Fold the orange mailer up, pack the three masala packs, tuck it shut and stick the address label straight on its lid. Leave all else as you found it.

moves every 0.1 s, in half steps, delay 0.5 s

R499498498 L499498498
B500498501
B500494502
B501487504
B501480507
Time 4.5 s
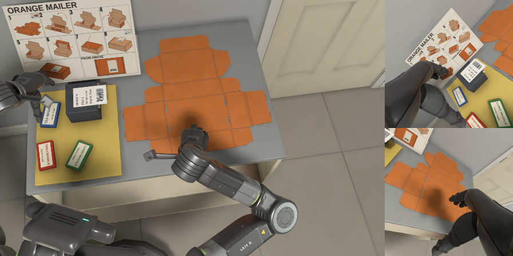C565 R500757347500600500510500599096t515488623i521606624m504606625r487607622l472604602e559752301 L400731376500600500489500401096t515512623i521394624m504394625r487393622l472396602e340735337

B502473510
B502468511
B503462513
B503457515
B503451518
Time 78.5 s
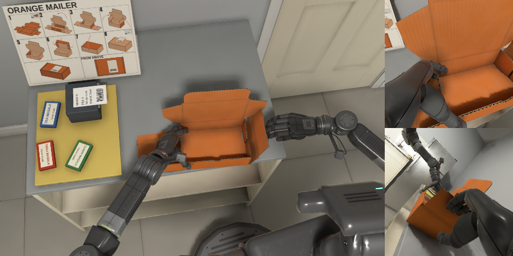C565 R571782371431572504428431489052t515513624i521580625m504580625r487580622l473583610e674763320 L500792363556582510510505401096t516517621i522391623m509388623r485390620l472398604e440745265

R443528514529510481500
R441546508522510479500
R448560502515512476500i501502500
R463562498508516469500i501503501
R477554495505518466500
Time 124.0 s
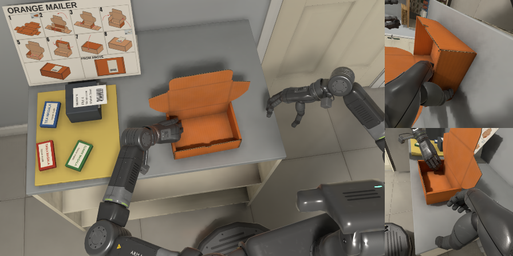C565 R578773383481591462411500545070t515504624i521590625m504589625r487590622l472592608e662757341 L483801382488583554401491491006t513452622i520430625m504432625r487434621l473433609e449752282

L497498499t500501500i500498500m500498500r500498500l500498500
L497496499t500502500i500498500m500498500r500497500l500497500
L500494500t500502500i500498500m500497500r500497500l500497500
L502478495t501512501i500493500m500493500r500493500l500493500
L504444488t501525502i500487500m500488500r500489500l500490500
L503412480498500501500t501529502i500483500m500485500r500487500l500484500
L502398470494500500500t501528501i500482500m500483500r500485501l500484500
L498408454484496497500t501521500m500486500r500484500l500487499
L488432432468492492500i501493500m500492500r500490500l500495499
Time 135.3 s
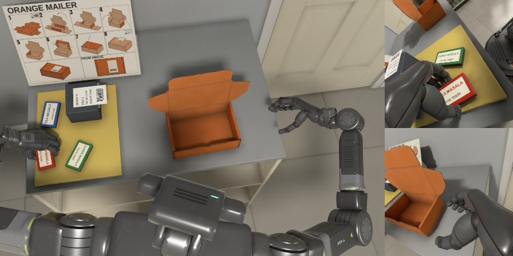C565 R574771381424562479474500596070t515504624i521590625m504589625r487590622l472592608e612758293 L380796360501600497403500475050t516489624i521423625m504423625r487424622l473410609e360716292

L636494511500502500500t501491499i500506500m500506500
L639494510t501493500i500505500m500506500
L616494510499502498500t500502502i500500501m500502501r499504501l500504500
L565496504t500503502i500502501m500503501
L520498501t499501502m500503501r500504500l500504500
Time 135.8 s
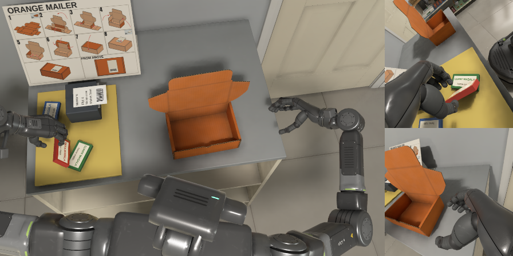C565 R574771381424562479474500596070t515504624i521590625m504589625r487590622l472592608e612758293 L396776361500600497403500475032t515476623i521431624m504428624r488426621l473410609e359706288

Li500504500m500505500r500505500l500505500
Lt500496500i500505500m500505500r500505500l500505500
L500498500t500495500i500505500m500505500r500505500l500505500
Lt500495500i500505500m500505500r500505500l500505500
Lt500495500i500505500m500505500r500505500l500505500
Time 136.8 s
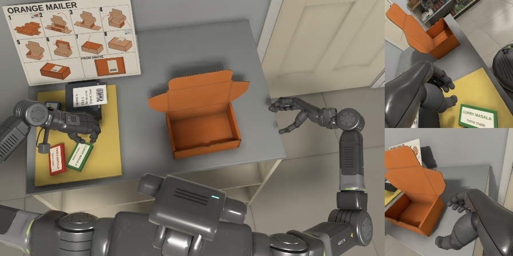C565 R574771381424562479474500596070t515504624i521590625m504589625r487590622l472592608e612758293 L421775364501600496403500477011t515468625i521442625m504441625r487437622l473422609e361718295

L444502486503500490500t500516500i500484501m500484500r500489500l500497500
L428504483504500488500t500518500i500484500m500483500r500487500l500488500
L426504482502502489500t500519500i500481500m500486500r500485500l501486500
L426504482502502489500t500518499i500480499m500484500r500480500l500483499
L426504482502500489500t500515500i500484500m500485500r500483500l500487499
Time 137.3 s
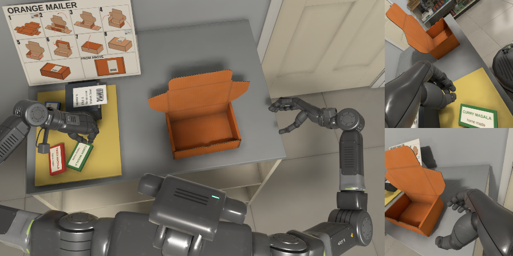C565 R574771381424562479474500596070t515504624i521590625m504589625r487590622l472592608e612758293 L420775364501600496403500477004t515463625i521445626m504444625r487442622l472432609e361718295

L428504483502500489500
L428504483502502489500t500504500
L430508483502502489500l500499500
L434516483503500490500
L460536489502500493500
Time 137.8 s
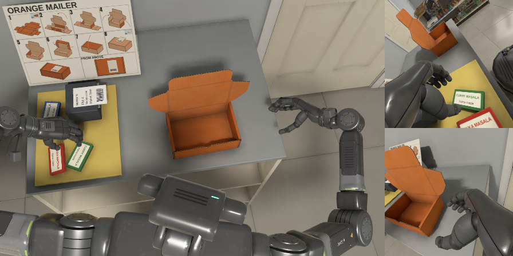C565 R574771381424562479474500596070t515504624i521590625m504589625r487590622l472592608e612758293 L404776359511599499403510478057t515490625i521416626m504419626r487417622l473414609e359707288

L482550496
L499538498
hold
L502500499
L502498499500500500500
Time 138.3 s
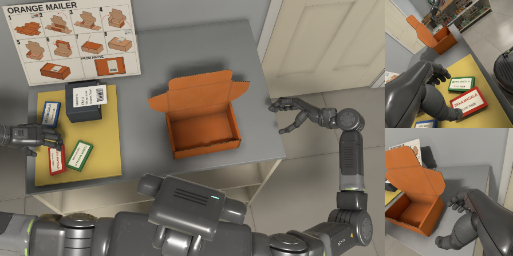C565 R574771381424562479474500596070t515504624i521590625m504589625r487590622l472592608e612758293 L387780355520598502405520478070t515496625i521411626m504411626r487410622l472408608e359703285

hold
hold
L505512502
L512534504500502500500
L517554505
L515560505500502500500
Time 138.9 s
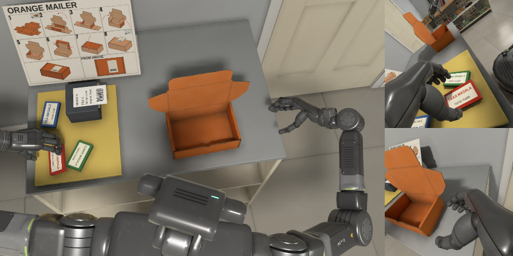C565 R574771381424562479474500596070t515504624i521590625m504589625r487590622l472592608e612758293 L386785355521598501405521478070t515496625i521411626m504411626r487410622l472408608e359706287

L512552504
L511540500
L508524499
L504510501
hold
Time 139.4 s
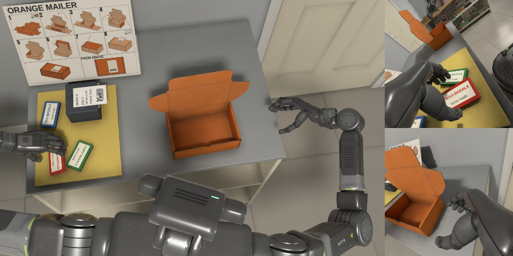C565 R574771381424562479474500596070t515504624i521590625m504589625r487590622l472592608e612758293 L388792356521598501404521479070t515496625i521411626m504411626r487410622l472408608e359710289

hold
Li500498500l500501500
Lt500496500i500502500m500505500r500505500l500505501
Ll500505501
Lt500496500m500505500l500502500
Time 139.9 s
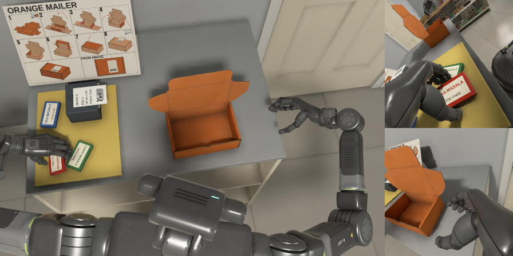C565 R574771381424562479474500596070t515504624i521590625m504589625r487590622l472592608e612758293 L390799356521598501404521480070t515496625i521411626m504411626r487410622l472408608e360716291

Lt500496500i500502500m500505500r500505500
Lt500496500m500505500r500505500l499497498
Lt499496500i500502500m500505500r500505500l499497498
Lt499495500i500502500m500505500r500505500l499497498
Lt500495500i500502500m500505500r500505500l499492498
Lt500501500i500503500m500501500r500505500
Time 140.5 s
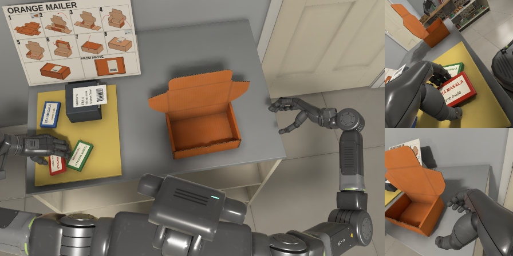C565 R574771381424562479474500596070t515504624i521590625m504589625r487590622l472592608e612758293 L390800356521598501404521480064t515493624i521412626m504415626r487415622l473417611e360716291

Lt500501500r500500499
Li500503500r500499500
Li500503500
Li500504500
Li500505500
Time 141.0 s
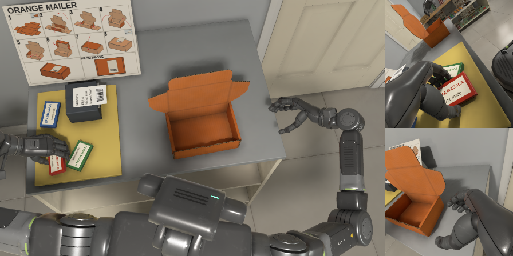C565 R574771381424562479474500596070t515504624i521590625m504589625r487590622l472592608e612758293 L390800356521598501404521480056t515489625i521415626m504421626r487422622l473416611e360716291

Li500505500
Li500506500
Lt500496500i500502499m500502499r500501500
Lt500489499i500504499m500503499
Lt501483499i500506499m500504499r500502499
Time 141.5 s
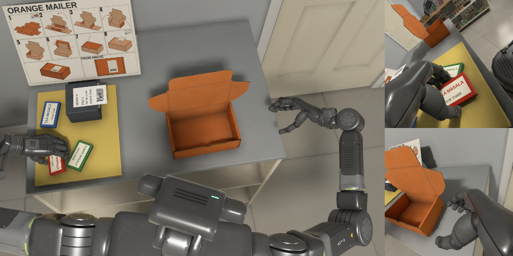C565 R574771381424562479474500596070t515504624i521590625m504589625r487590622l472592608e612758293 L390800356521598501404521480055t515490625i521420626m504421626r487422622l472410609e360716291

Li500508499r500502499
Lt501485498i500509498m500505499
Lm500506499
Lt500485498
Li499509499
hold
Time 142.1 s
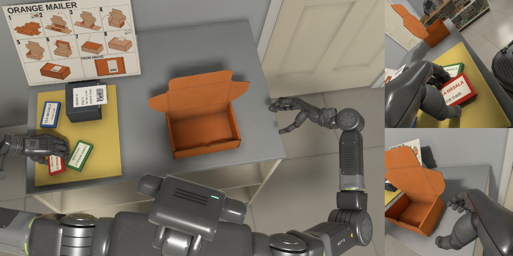C565 R574771381424562479474500596070t515504624i521590625m504589625r487590622l472592608e612758293 L390800356521598501404521480051t515489624i521423626m504422625r487422622l472410609e360716291

L502486499
L500440500
L504394501
L522372503501500502500
L548384504499502503500
L586426510498502505500
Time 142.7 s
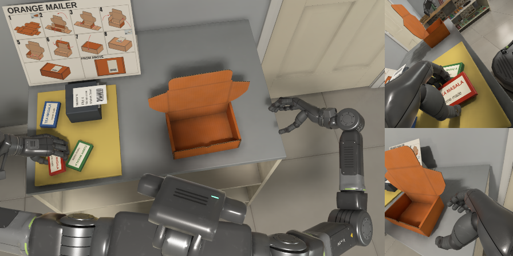C565 R574771381424562479474500596070t515504624i521590625m504589625r487590622l472592608e612758293 L390800356521598501404521480050t515488624i521423625m504423625r487423621l472410609e360716291

L618466515498500505500
L638492519499500504500
L641496520499500504500
L641496520499500504500
L641494520499500504500
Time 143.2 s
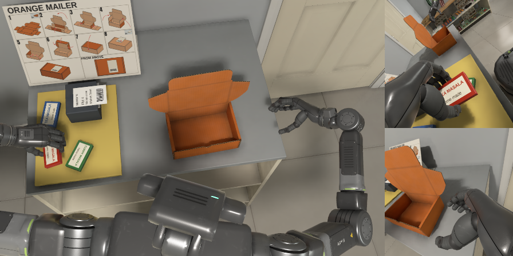C565 R574771381424562479473500596070t515504624i521590625m504589625r487590622l472592608e612758293 L394778357520598501404520480050t515488624i521423625m504423625r487423621l472410609e359704286

L638494519500500506500
L640496518498500507500e544586586
L641496520498498507500
L642496522500498506500
L640498522499500504500
